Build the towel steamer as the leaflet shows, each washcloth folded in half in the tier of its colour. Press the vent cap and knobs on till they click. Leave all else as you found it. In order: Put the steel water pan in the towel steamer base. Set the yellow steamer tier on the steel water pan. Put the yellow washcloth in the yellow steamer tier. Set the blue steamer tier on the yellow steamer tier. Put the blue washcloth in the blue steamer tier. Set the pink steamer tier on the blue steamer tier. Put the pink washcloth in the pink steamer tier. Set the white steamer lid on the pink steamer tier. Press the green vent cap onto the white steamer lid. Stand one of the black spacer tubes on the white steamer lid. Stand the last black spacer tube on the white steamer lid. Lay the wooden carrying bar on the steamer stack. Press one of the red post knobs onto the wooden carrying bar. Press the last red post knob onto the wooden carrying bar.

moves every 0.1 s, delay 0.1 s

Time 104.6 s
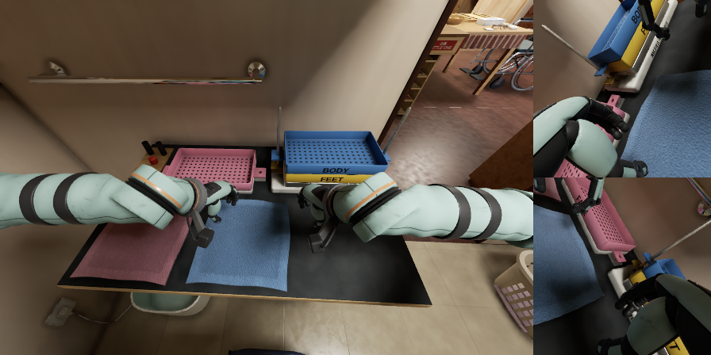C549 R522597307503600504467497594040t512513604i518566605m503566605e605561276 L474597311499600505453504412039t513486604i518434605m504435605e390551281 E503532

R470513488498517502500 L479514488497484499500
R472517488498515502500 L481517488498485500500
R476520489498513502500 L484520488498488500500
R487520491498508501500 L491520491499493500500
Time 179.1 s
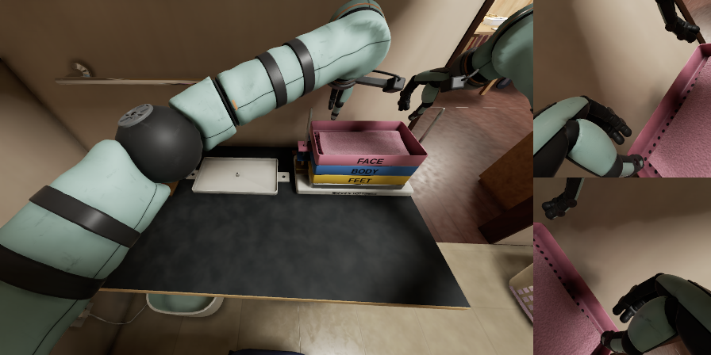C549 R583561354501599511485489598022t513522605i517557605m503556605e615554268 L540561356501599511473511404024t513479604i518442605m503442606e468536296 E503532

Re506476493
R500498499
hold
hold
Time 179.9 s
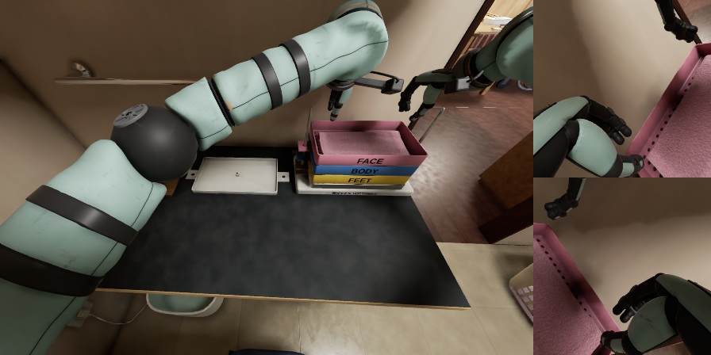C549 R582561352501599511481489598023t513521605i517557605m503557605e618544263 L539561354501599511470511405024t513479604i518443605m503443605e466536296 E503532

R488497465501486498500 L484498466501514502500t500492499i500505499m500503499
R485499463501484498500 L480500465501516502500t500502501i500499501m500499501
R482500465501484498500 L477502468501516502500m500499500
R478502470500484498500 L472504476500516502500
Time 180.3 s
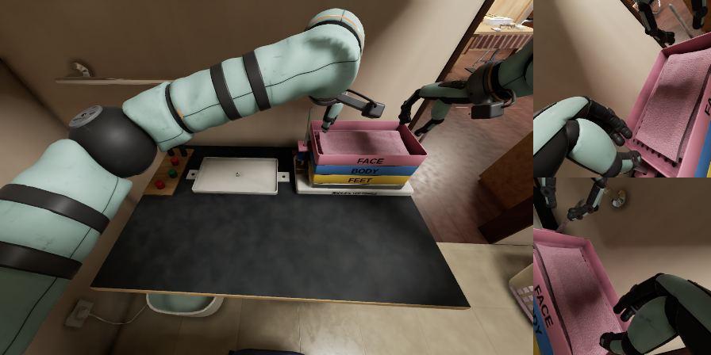C549 R577561338502599514461488591026t513520605i517559605m503558605e625543254 L532561341501599514450513414018t513475604i518445605m503444605e451539301 E503532

R474504474499483498500 L467506483499516503500t500502500i500499500
R471505480499484499500 L463509490499516503500
R470506483499485499500 L462510494499515502500
R470507485500485498500 L462510496499514502500
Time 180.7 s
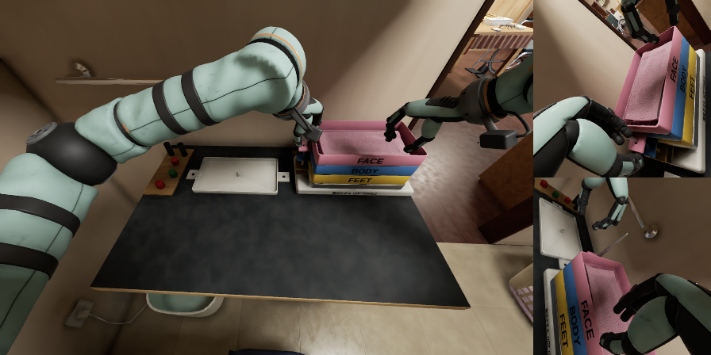C549 R566563328501599514440489580026t513520605i517559605m503558605e626543251 L518564335501599514431511428022t513478604i518444605m503443605e433544301 E503532

R469507485500485498500 L462510497500515503500
R470506485500486498500 L462510497500515503500
R470506485499486498500 L462510497499514502500
R470507486499486498500 L462510498499514502500
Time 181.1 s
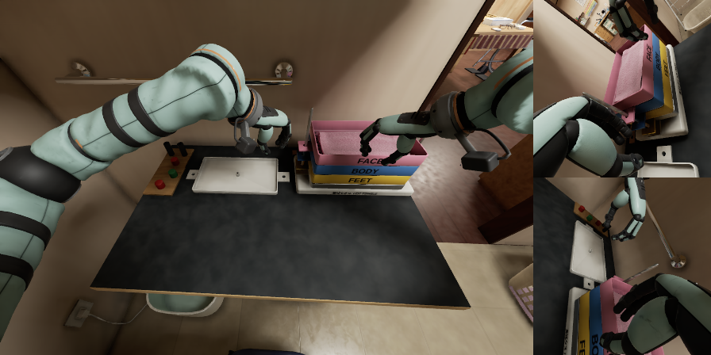C549 R553567322501599514424492565026t513520605i517559605m503558605e624546255 L502569334501599514417509445022t513478604i518444605m503443605e417551297 E503532

R470508487500486499500 L462511499500514502500
R470509490500487499500 L463512501500513502500
R471510493500487498500 L464513503499512502500
R472512496500488498500 L466515505499511502500
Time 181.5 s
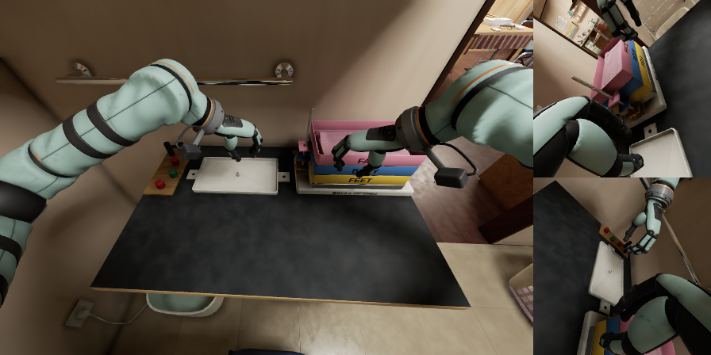C549 R540571318501599514412494548026t513520605i517559605m503558605e620550263 L486575334501599514407507463022t513478604i518444605m503443605e403556290 E503532

R473515499500489499500 L467517507499511502500
R474515501500490499500 L467518508499511502500
R474515501500490499500 L467518509500510502500
R473515501500490499500 L468517509500510502500
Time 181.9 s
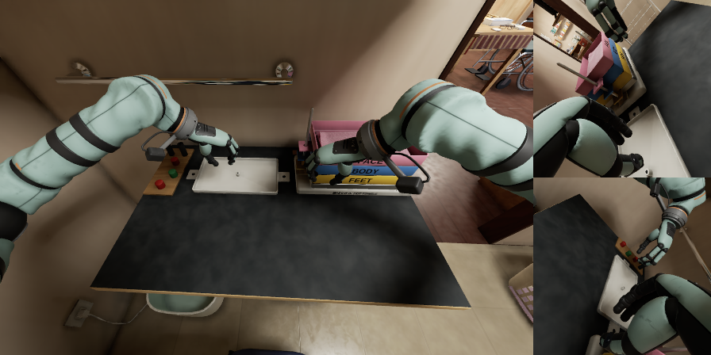C549 R528578318501599514405496532026t513520605i517559605m503558605e612556271 L471583338501599512402504479022t513478604i518444605m503443605e396560284 E503532

R474516501500490499500 L468517509499510502500
R474516502500490499500 L468518508499510501500
R474516502500490499500 L469518509500510501500
R475515502500491499500 L469518509500509502500
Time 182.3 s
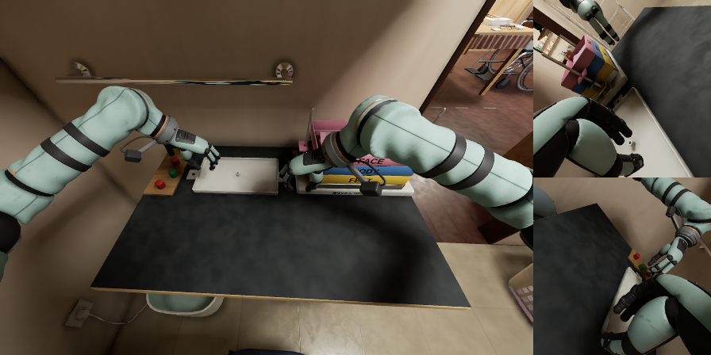C549 R517586319501599513401498517026t513520605i517559605m503558605e603561278 L457592342502599511400503495022t513478604i518444605m503443605e393564281 E503532

R477517502500492499500 L471520508499508502500
R483520502499494499500 L478526507499506502500
R489522503498497500500 L486530507500504501500
R495519503 L493526505
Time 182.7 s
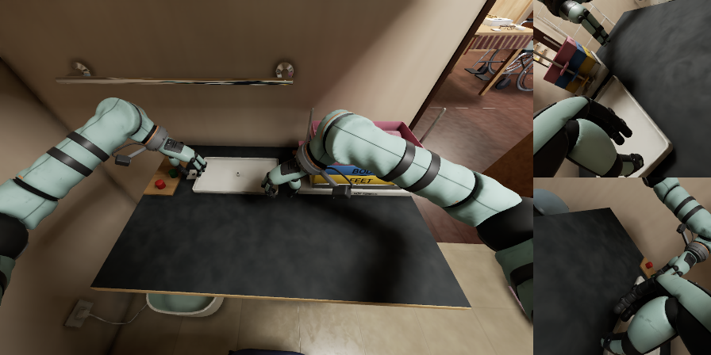C549 R508595320501599512400500506026t513520605i517559605m503558605e594567283 L446603346502600510400501506022t513478604i518444605m503443605e393568280 E503532

R498514502499500500500 L497519502
R500507500 L500508500
L500501499
hold
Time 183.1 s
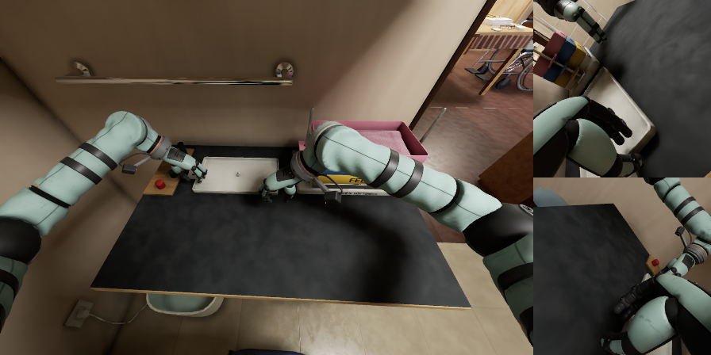C549 R506600321501599510400500506026t513520605i517559605m503558605e591571282 L444610348501599510400501506022t513478604i518444605m503443605e395572280 E503532

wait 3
R502498499 L502498500
R503498500 L503498500
hold
hold
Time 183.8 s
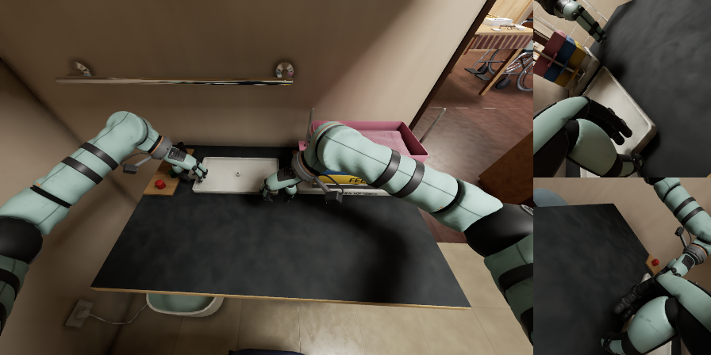C549 R507600321501599510400500506026t513520605i517559605m503558605e592571282 L445610348501599510400501506022t513478604i518444605m503443605e395572280 E503532

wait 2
L500499499
L500500499
L501501498
L501501498
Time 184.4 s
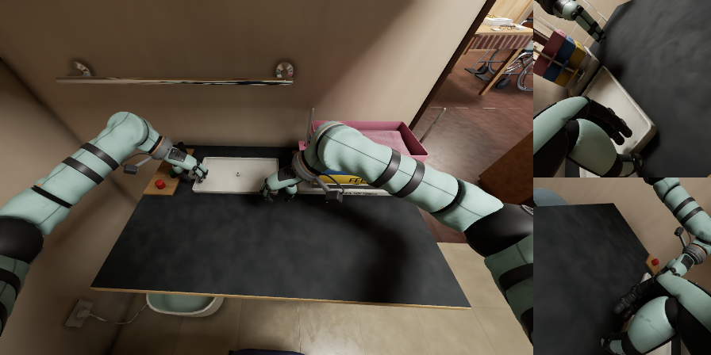C549 R507600322501599510400500506026t513520605i517559605m503558605e592571282 L445611348501599510400501506022t513478604i518444605m503443605e395572280 E503532

L501501499
L500501499
L500501499
L500501499501499501500
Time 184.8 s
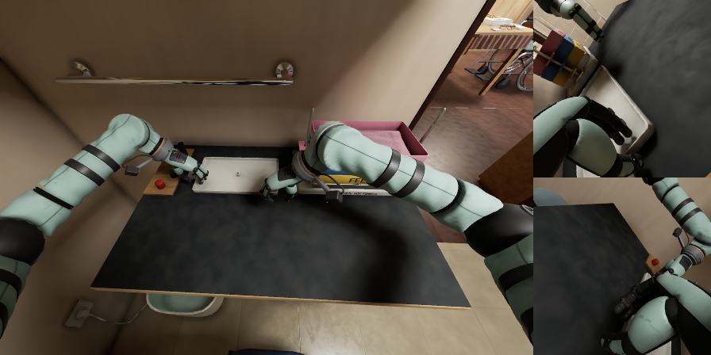C549 R507600322501599510400500506026t513520605i517559605m503558605e592571282 L445612348501599510400501506022t513478604i518444605m503443605e396573280 E503532

L501501499
L501501498
L501501498
L500501499
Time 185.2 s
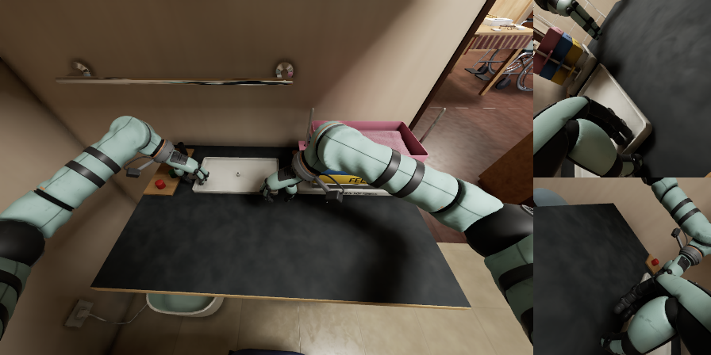C549 R507600322501599511400500506026t513520605i517559605m503558605e592571282 L445613348501599511400500505022t513478604i518444605m503443605e395574280 E503532

L500498499
Li500499500
Li500499500
hold
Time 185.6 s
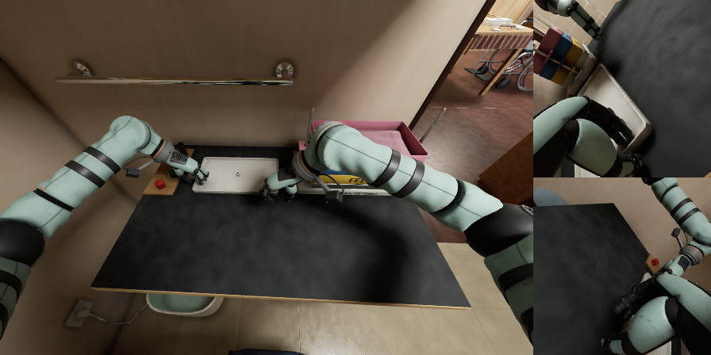C549 R507600322501599510400500506026t513520605i517559605m503558605e592571282 L445613348501599511400500505022t513478604i518444605m503443605e395573279 E503532

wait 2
Lt500497500i500502500m500503500
Lt500495500i500504500m500505500
hold
Lt500496500i500504500m500505500
Lt500496500i500504500m500505500
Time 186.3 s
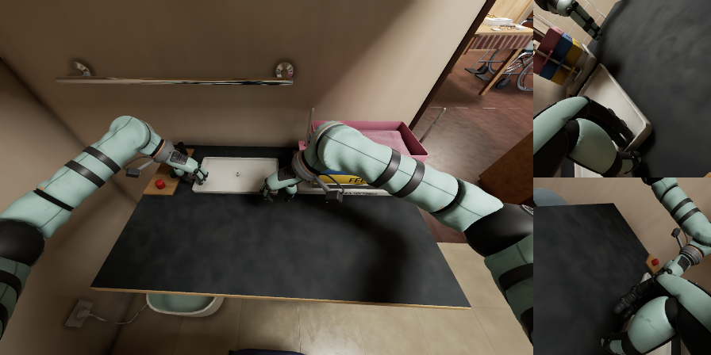C549 R507600322501599510400500506026t513520605i517559605m503558605e592571282 L445613348500599511400500505015t513474604i518446605m503447605e395573279 E503532

Lt500496500i500504500m500505500
Lt500496500i500505500m500505500
Lt500496500i500505500m500505500
Lt500496500i500505500m500505500
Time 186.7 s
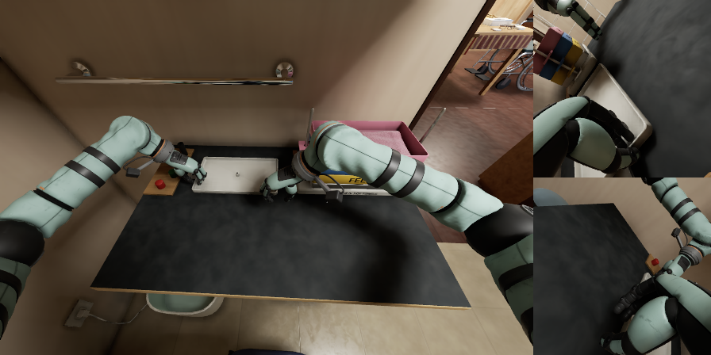C549 R507600322501599510400500506026t513520605i517559605m503558605e592571282 L445613348500599511400500505006t513470604i518451605m503453605e395573279 E503532

Lt500501500i500505500m500504500
Lt500499500i500503500m500501500
L500499499t501485494i499508496m500505497
Lt503471485i499515491m501509494
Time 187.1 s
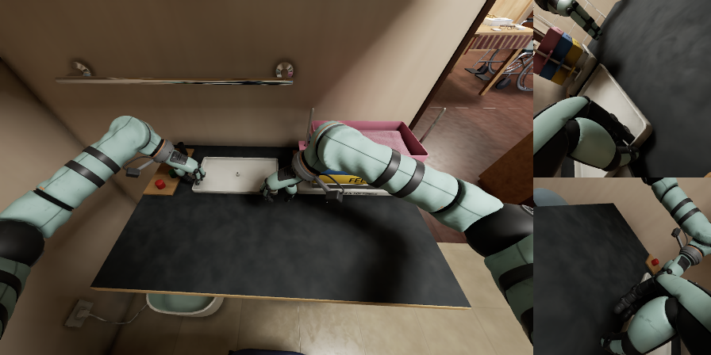C549 R507600322501599510400500506026t513520605i517559605m503558605e592571282 L445613348500599511400500505001t513470605i518456606m503456606e395573279 E503532

Lt505465479i498520488m501512493
hold
Lt505468481m500512493
hold
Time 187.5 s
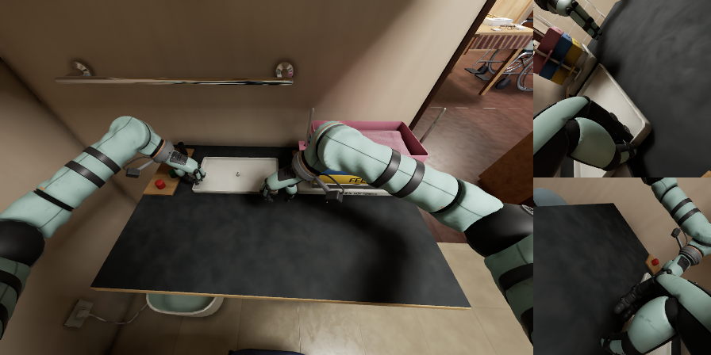C549 R507600322501599510400500506026t513520605i517559605m503558605e592571282 L445613348501599511400500506000t513466603i518457604m504456605e395574279 E503532

hold
R501500499 L500498495
R501501499 L500498491
R500502499 L500498487
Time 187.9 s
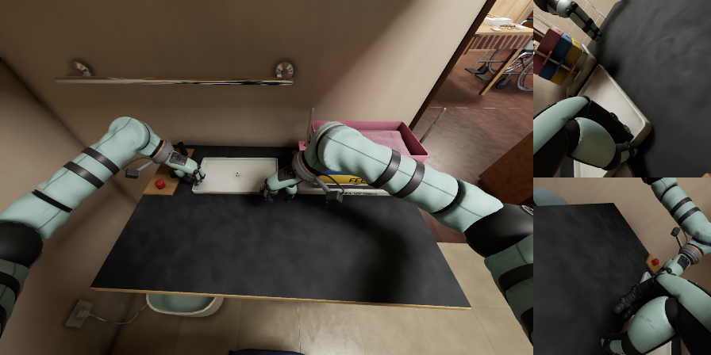C549 R507601322501599510400500506026t513520605i517559605m503558605e592571282 L445613347501599511400500505000t514466604i518457605m505456605e395574279 E503532

R500503498 L500498483
R500503498 L499498482
R500504499 L499498482
R501504499 L500498482
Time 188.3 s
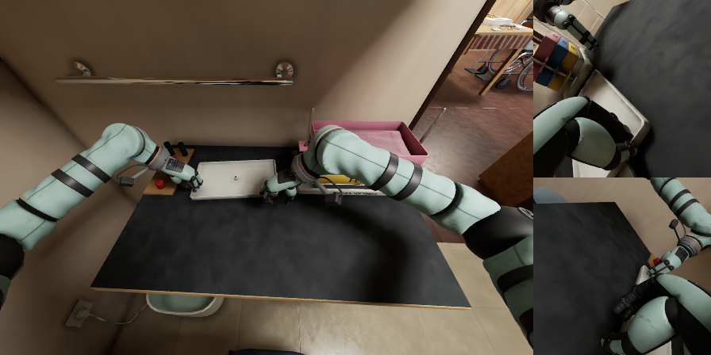C549 R507602321501599510400500506026t513520605i517559605m503558605e592572282 L444613340500599511400500505000t514466604i518456605m505457605e390574274 E503532

R501504499 L499498482
R500503499 L499498482
R500503499 L499498482
R500504499 L500498482
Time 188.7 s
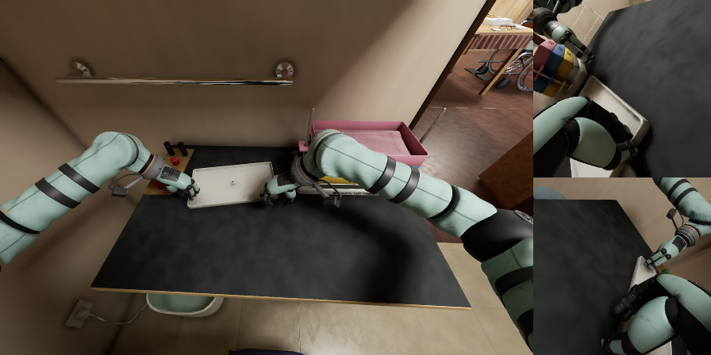C549 R507605322501599510400500506026t513520605i517559605m503558605e592573281 L444613333500599511400500505000t515466604i518456605m505458605e385574269 E503532

R501504499 L500498483
R501502499 L500498485
R501501499 L500498489
hold
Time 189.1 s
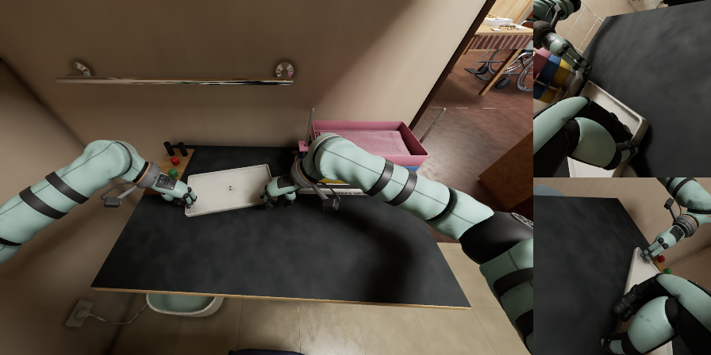C549 R507607322501599510400500506026t513520605i517559605m503558605e592575281 L443613326500599511400500505000t515466604i518456605m505458604e381573264 E503532

hold
L501498499
hold
L500498498500501500500t501469481i498521488
L500498498500503500500
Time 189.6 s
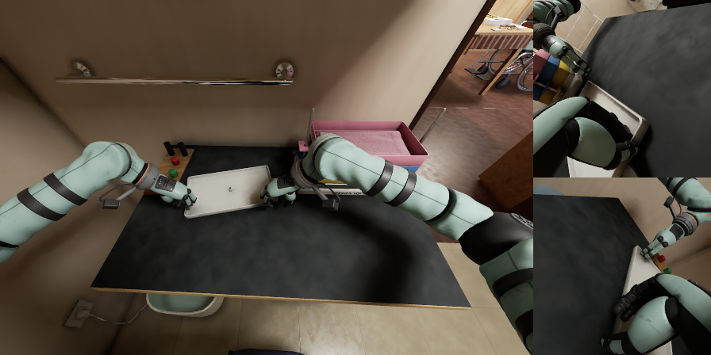C549 R507607322501599510400500506026t513520605i517559605m503558605e592575281 L444613325501599511400500506000t515466604i518456605m505458604e381573264 E503532

L500498498500505500500
L501498498500506500500
L501498499500507500500
R500499498 L501498499500507501500
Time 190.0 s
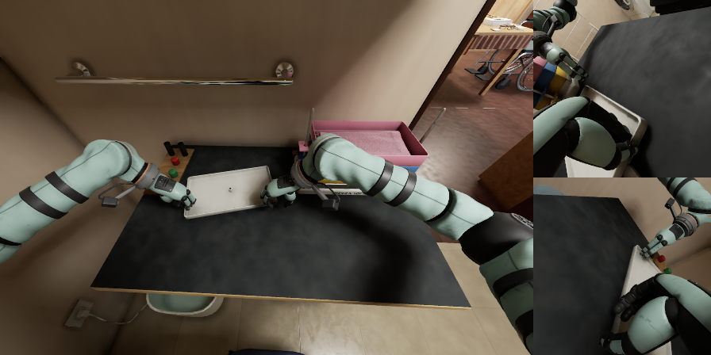C549 R507607322501599510400500506026t513520605i517559605m503558605e592575281 L443613325502599511401500513000t515466603i517456605m505459604e381573264 E503532

L501498498500506501500
L500498498500506500500
R501498499 L500498498500506500500
L501498498500506500500t500469482i499522487m499509495
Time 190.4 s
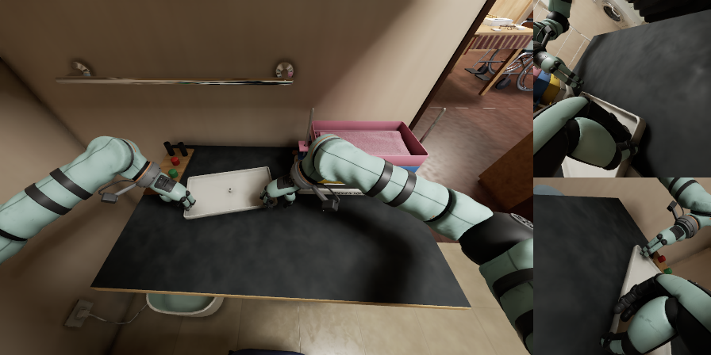C549 R507607321501599510400500506026t513520605i517559605m503558605e591575281 L443613325503599510403500522000t516466603i517455605m505459604e383573266 E503532

L501498498500506500500
hold
hold
L500498498501501500500
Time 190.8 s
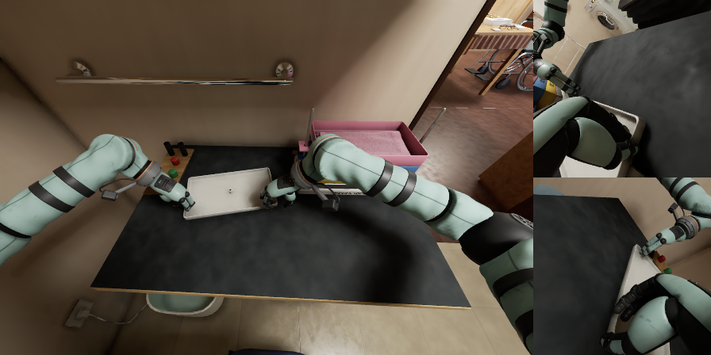C549 R507607322501599510400500506026t513520605i517559605m503558605e591575281 L443613325503599510404500528000t516466604i517455605m506459604e383573267 E503532

R500499501502500500500
R500499503505499500500
R500499504506499500500
R500499504505500500500 Lt498469481m498509494
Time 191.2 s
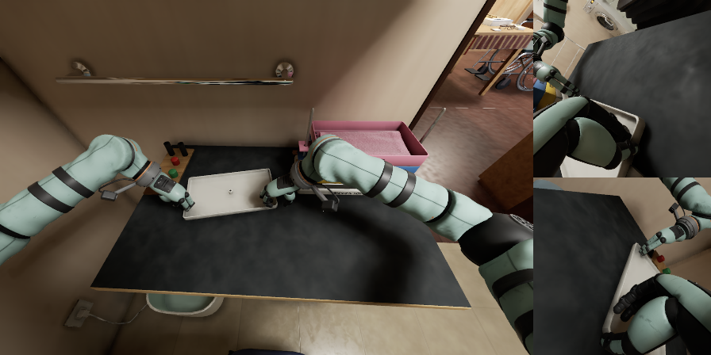C549 R507607323501599515400500505026t513520605i517559605m503558605e591575281 L443613324504599510404500529000t516466604i517455605m506459604e383573267 E503532

R500499504505500500500 L501498499
R500499504505499500500
R500499504506499500500
R501499504506500500500
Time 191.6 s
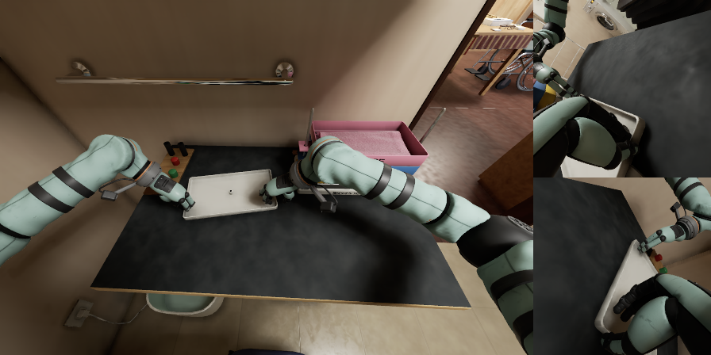C549 R506607325501597522400500504026t513520605i517559605m503558605e591576280 L443613324504599510404500529000t516466604i517455605m505459604e383573267 E503532

R501499504505500499500
R500499504505499499500
R500499503505499500500
R500500503505500500500
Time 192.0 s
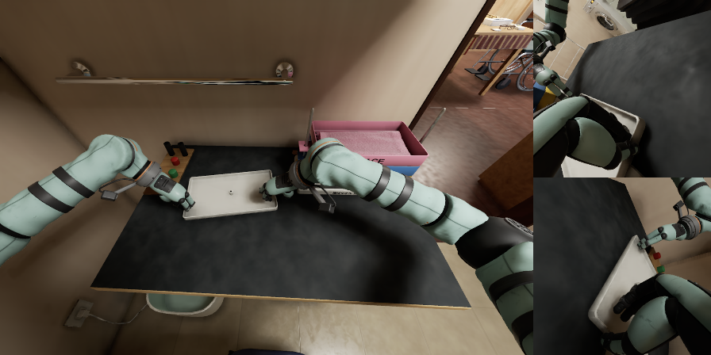C549 R506608328502595530400501504026t513520605i517559605m503558605e591577280 L443613324504599510404500529000t516466604i517455605m505459604e383573267 E503532

R500502503504500500500
R500503502503499500500
R500503502503499500500
R500502503503500500500 Lt497469482i498523487m499508495
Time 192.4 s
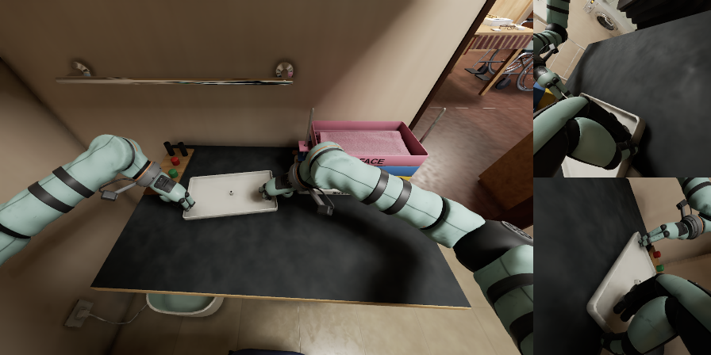C549 R506609330502594535400501503026t513520605i517559605m503558605e591579280 L443613324504599510404500529000t516466604i517455605m505459604e383573267 E503532

R501503502502500500500
R501504501
R501504500 Li498522487m500507496
R501503500
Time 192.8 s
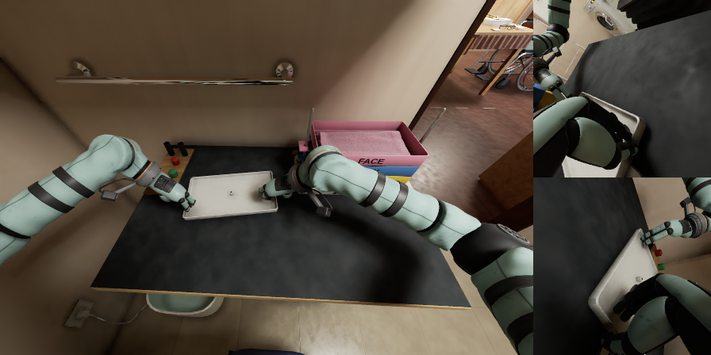C549 R506612331502593537400501503026t513520605i517559605m503558605e590580279 L443613324504599510404500529000t515466604i518455605m503459604e383573267 E503532

hold
hold
R501498491498501500500 L501498499500497501500
R501498484495501500500 L501498499500493502500i498523487m501506497
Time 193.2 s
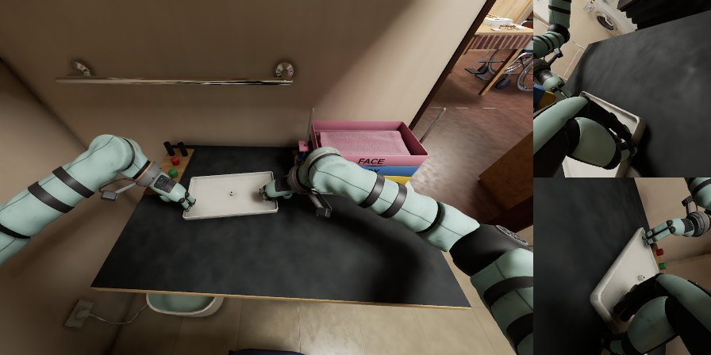C549 R506612331502593537400501503026t513520605i517559605m503558605e590581279 L443613324503599510404500528000t515465604i517455605m503459604e383573267 E503532

R501498482493501501500 L501499499500492502500
R501498482493501501500 L501499499500492501500
R501499485494501500500 L501498499500493500500
R500499488494501500500 L501498499500495500500
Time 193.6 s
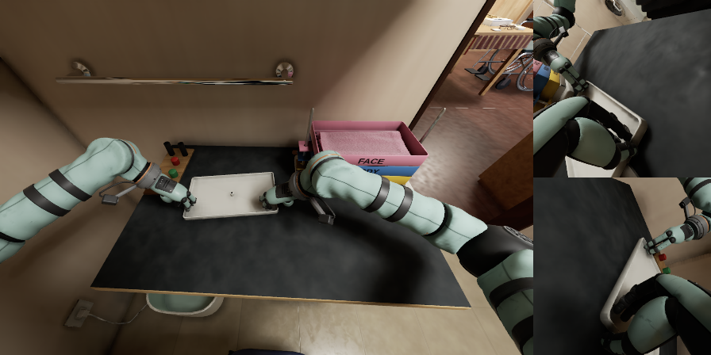C549 R506612323502596528400500505026t513520605i517559605m503558605e592580278 L443613325500599510401499516000t514466604i518455605m502458605e382572266 E503532

R500499489494501501500 L501498499500495500500t498470481i498522487m502508495
R501498489495500501500 L500498499500495500500
R501498489495500500500i501500500 L500498499500496499500
R500498490495501500500 L501498499500496499500
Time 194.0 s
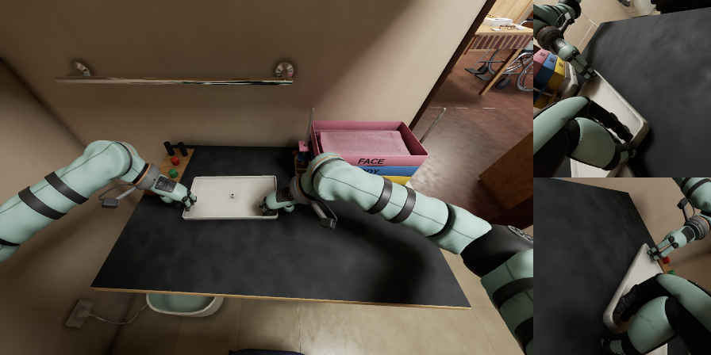C549 R506612318501598520400500505026t513520605i517559605m503558605e593580278 L443613325500600510400499509000t512466603i518456605m501457605e381572264 E503532

R500499493
R501499497499500501500 Lt501470482i498520488m503510494
hold
hold
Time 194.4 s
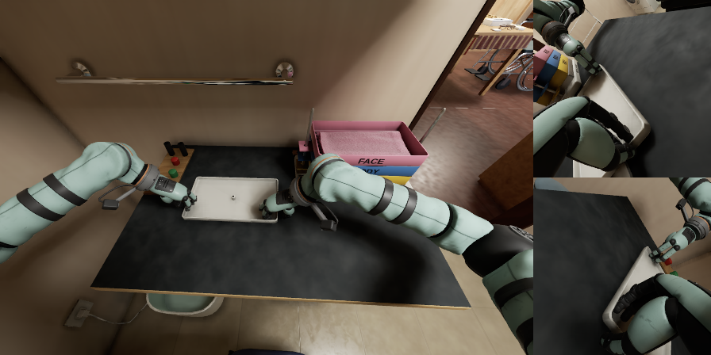C549 R506612316501599516400500506026t513520605i518559605m503558605e594579278 L444613325501600510400500506000t511466603i518457604m501456605e381572264 E503532

hold
R500498501499500500500
R501499504
R501499505499500500500
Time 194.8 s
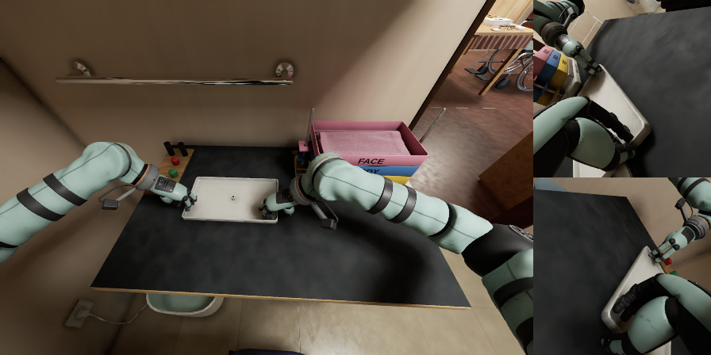C549 R506612317501599515400500506026t513520605i518559605m503558605e593579278 L444613325501600510400500506000t511466603i518457604m501456605e381572264 E503532

R501499505498500500500
R501499505498500500500
R501499505498500500500
R501498505
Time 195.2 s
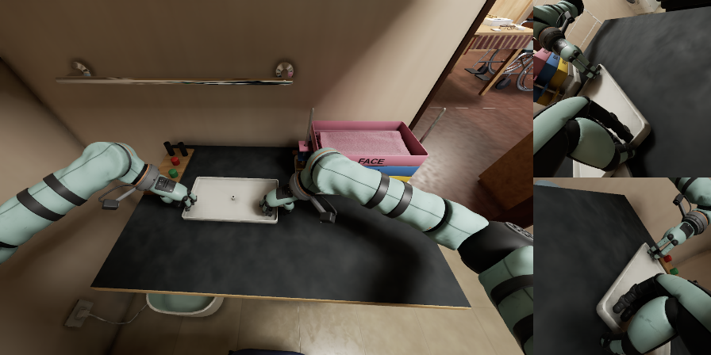C549 R506613320501599512400500506026t513520605i518559605m503558605e592579279 L444613325501600510400500506000t511466603i518457604m501456605e381572264 E503532

R501498505499500500500 Li498520489m503511494
R501499504
R501499501499500500500
hold
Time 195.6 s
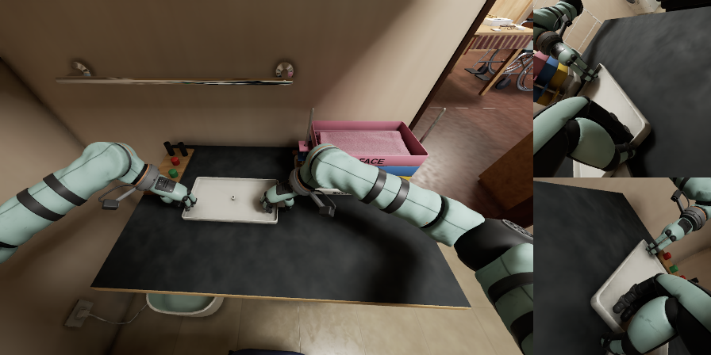C549 R507613322501599510400500506026t513520605i518559605m503558605e591578280 L444613325501600510400500506000t511466603i518457604m505456605e381572264 E503532

Lt502470482i498520488m498512493
hold
Rt500505500i499496500m500496500
hold
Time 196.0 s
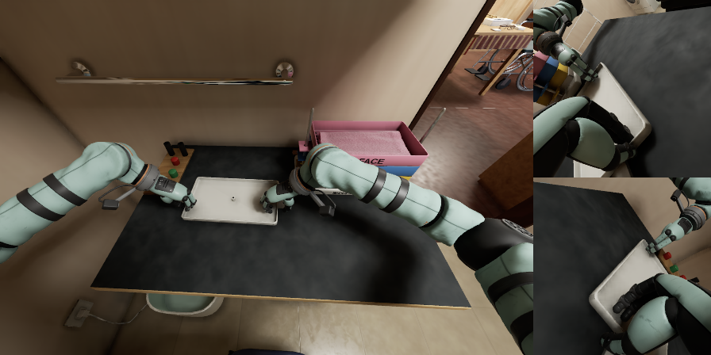C549 R507613322501600510400500506026t513520605i518559605m503558605e591578280 L444613325501600510400500506000t512466603i518457604m507456605e381572264 E503532

Rt500505500i500496500m500495500
Rt500504500i500496500m500495500
Rt500504500i500496500m500495500 Lt502469482i498519489m498513493
Rt500504500i500496500m500495500
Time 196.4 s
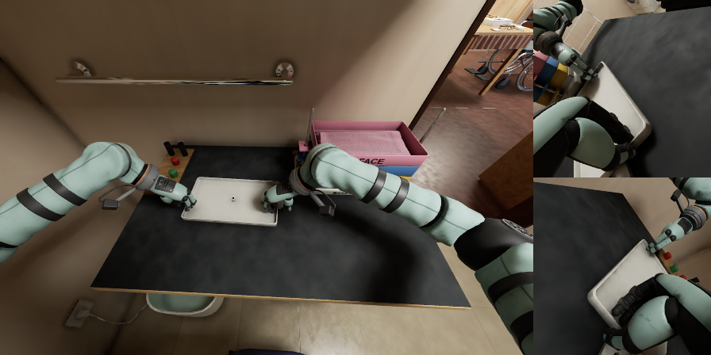C549 R507613322501600510400500506015t513526605i518554605m503553605e591578280 L444613325501600510400500506000t512466603i518457604m507456605e381572264 E503532

Rt500505500i500495500m500495500
Rt500505500i500495500m500495500 Lt503469482m501512493
Rt500505500i500495500m500495500
Rt500505500i500495500m500495500
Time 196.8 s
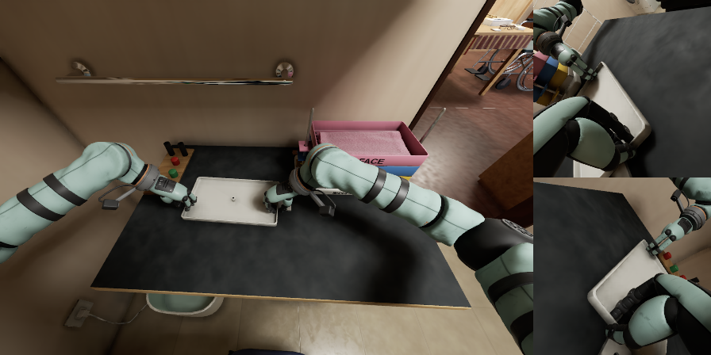C549 R507613322501600510400500506004t513531605i518548605m503547605e591578280 L444613325501600510400500506000t511466603i518457604m503456605e381572264 E503532

Rt500505500i500495500m501500500
Rt500504499i500497499m500498499
Rt501517492i499489495m501493496
Rt504529484i498481490m500488494
Rt505534479i498477487m501487493 Lt504469482
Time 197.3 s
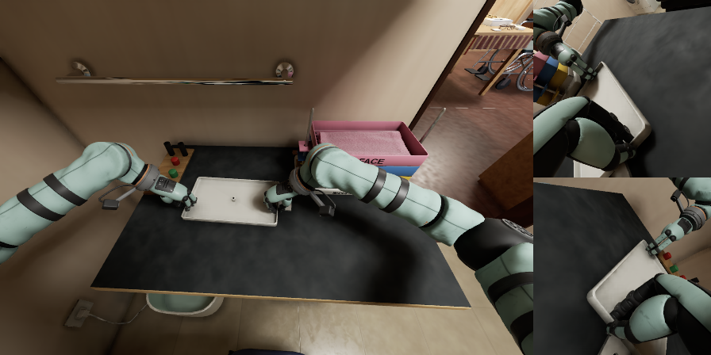C549 R507613322501600510400500506000t513534605i518546606m503546605e591578280 L444613325501600510400500506000t511466603i518457604m503456605e381572264 E503532

Ri498478487
Ri498478487m503487493
hold
hold
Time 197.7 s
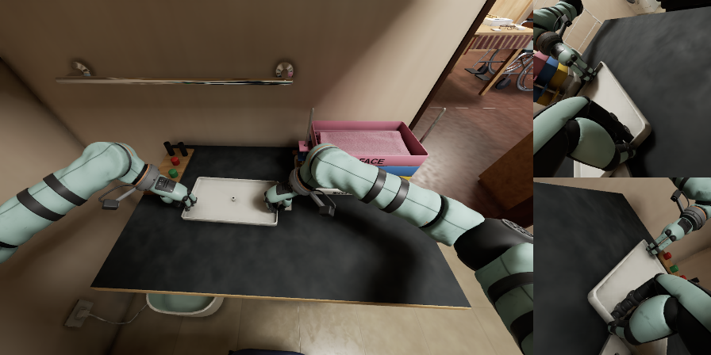C549 R507613322501600510400500506000t513535604i518544605m502544605e591578280 L444613325501600510400500506000t511466603i518457604m503456605e381572264 E503532

R501491499 L500491499
R501482499 L500482499
R501472500 L501472499
R502465500501500500500 L501465499501500501500t505469482
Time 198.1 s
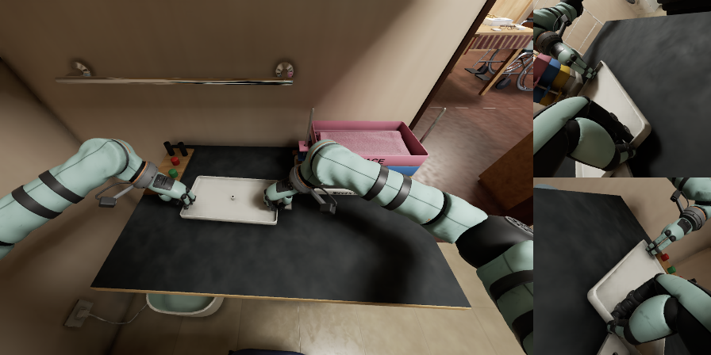C549 R506609322501600510400500506000t514535604i518544605m506544605e591576281 L443609324501600510400500506000t511466603i518457604m503456605e380570264 E503532

R502463500 L502463500
R502463501 L502462501501499500500
R502463502500499500500 L502462501
R502462502501499500500 L502462501
